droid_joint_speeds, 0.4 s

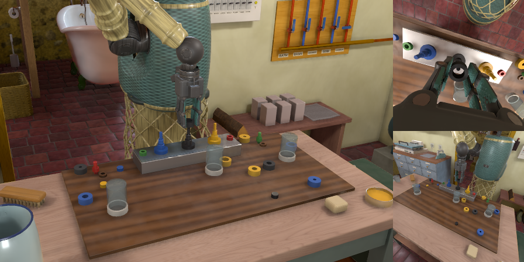R joints 142 25 35 119 -53 -51 51, 626 -110 157, 0 0 -100, -10 100 0, 35. Torso joints 623. Camera 1878 -522 731, -85 30 -42, 32 95 3

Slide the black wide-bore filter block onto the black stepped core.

[-0.01, -0.01, -0.01, 0.00, -0.01, 0.02, 0.00, 0.74, 0.000]
